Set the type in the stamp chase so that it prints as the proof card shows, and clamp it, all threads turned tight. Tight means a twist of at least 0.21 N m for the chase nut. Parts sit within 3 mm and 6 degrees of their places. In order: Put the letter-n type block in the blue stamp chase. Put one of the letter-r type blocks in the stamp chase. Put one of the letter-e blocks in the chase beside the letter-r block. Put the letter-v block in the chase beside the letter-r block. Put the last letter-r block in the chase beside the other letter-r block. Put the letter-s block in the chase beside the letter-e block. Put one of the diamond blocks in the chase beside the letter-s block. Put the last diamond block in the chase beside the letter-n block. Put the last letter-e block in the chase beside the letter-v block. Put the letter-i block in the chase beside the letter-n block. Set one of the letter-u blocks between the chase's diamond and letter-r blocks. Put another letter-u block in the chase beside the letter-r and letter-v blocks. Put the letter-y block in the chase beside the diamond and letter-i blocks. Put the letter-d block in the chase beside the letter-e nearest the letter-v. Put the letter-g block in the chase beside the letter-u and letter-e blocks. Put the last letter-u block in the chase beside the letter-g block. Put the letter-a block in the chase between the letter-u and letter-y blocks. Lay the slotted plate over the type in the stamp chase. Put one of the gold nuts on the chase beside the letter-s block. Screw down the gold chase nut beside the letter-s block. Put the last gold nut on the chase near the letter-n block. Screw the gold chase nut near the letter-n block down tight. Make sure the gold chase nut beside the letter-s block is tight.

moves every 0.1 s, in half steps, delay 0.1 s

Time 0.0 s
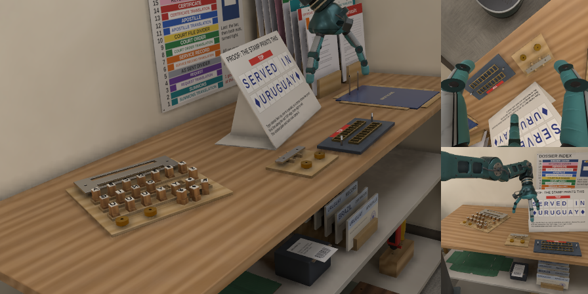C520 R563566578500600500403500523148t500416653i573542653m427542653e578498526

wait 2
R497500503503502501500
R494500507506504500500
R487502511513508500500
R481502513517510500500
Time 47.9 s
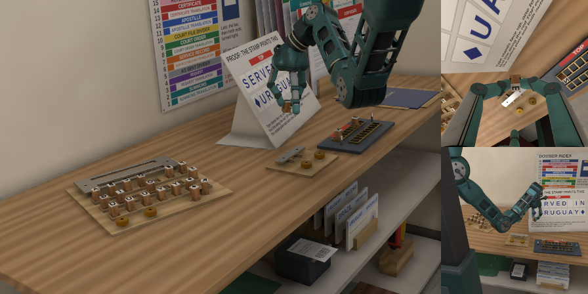C520 R541591604490599502588510453080t500486652i516509651m402557635e572566536

R616504564481548488500
R616504564483544489500
R616506566486538490500
R612510565488534492500
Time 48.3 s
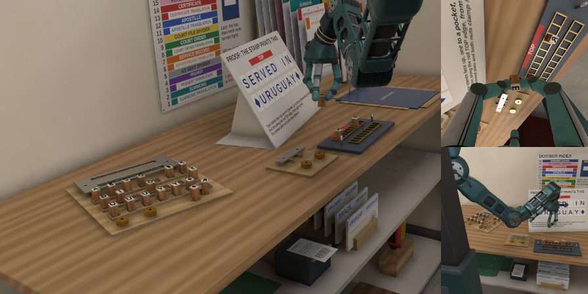C520 R566592616496599488566493425080t500486652i516509651m402557635e580557548

R598526557493528492500
R579538545495522493500
R543528524499512496500
R514510510501504497500
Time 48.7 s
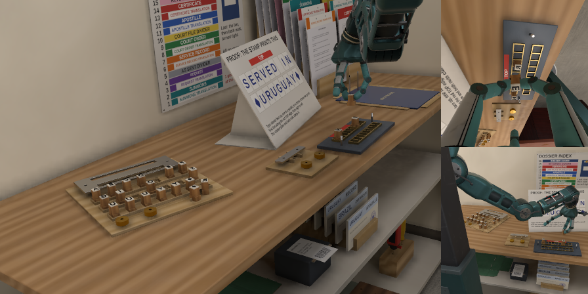C520 R588598627497598480547483413080t500486652i516509651m402557635e590545559

hold
hold
hold
hold
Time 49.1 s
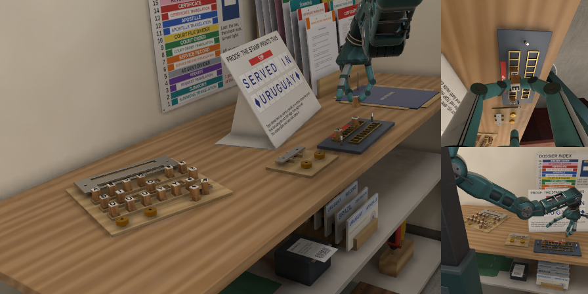C520 R589598628498598480546484413080t500486652i516509651m402557635e589545559

R506520504499504498500
R511536507499506498500
R508528505
R503510503500502500500
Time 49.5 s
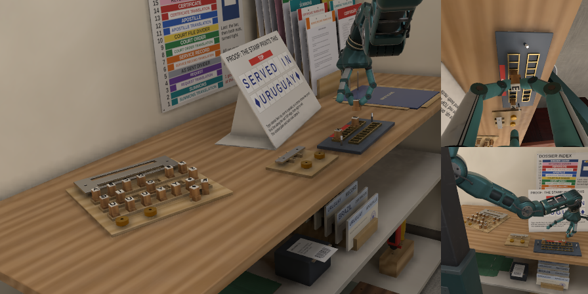C520 R590602628498598480544483412080t500486652i516509651m402557635e590544559

hold
hold
R500510504495510498500
R499520509490520495500
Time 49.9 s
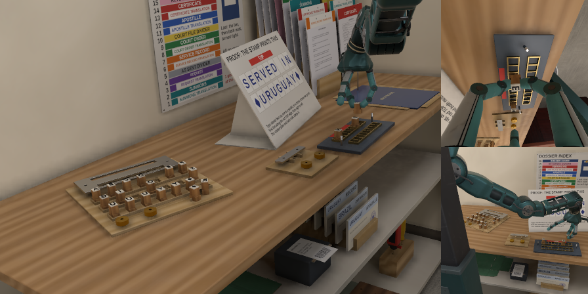C520 R590603629498598480543483412080t500486652i516509651m402557635e590544559

R499524509490516495500
R501526502
R502522499
R500516500
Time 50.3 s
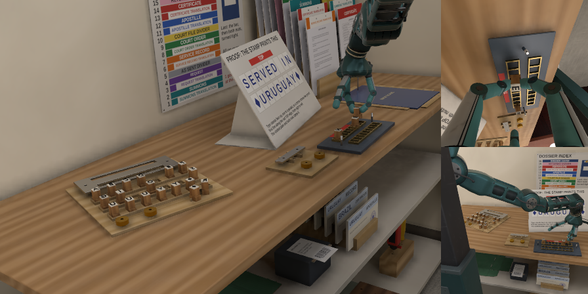C520 R590608630498596474534476409080t500486652i516509651m402557635e589536564

R500510500
R500508500
R501506502
R500502504
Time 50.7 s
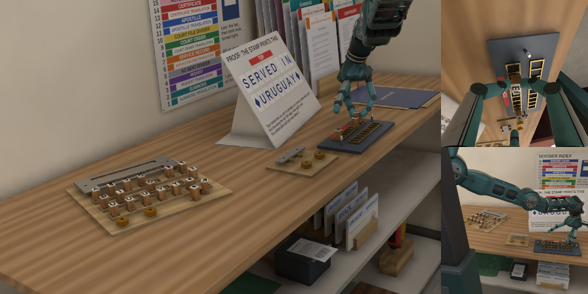C520 R590611630498597474534476409080t500486652i516509651m402557635e590535565

hold
R499500503
R499504503504500500500
R500506500507500502500
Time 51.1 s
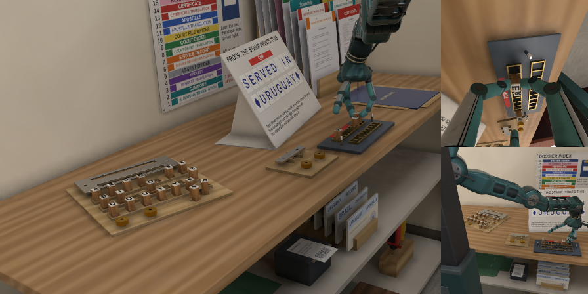C520 R590611630498597474534476409080t500486652i516509651m402557635e590532566

R502508493514500503500
R503506490520500503500
R502506489520500503500
R501504491517500504500
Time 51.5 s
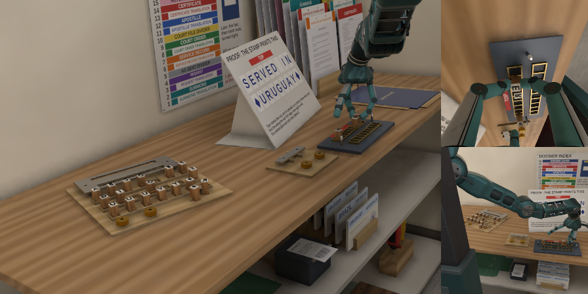C520 R591613630497599484535486407080t500486652i516509651m402557635e590546558

hold
R499502498503500501500
hold
hold
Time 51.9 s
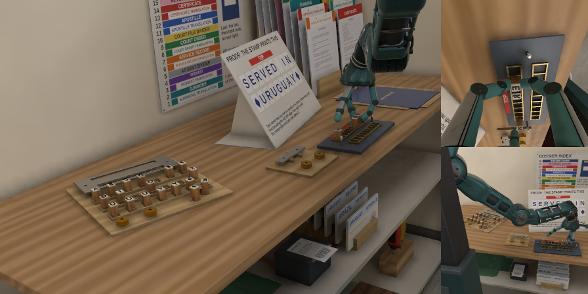C520 R591613629495600491535494406080t500486652i516509651m402557635e590552552

Rt500497499i503502499
Rt500496499
hold
Rt500496499i504502500
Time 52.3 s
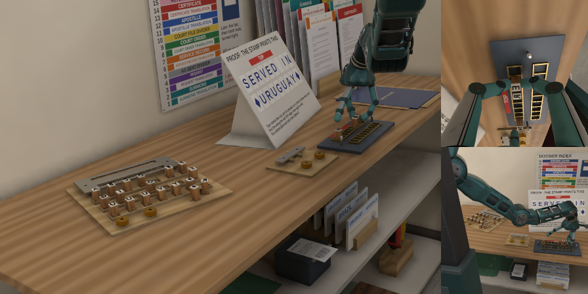C520 R591613629495600491535493406083t500484651i518510650m402557635e590552552

Rt500494501i503502502
Ri501501502
Rt500497502i499499501
Ri499499501
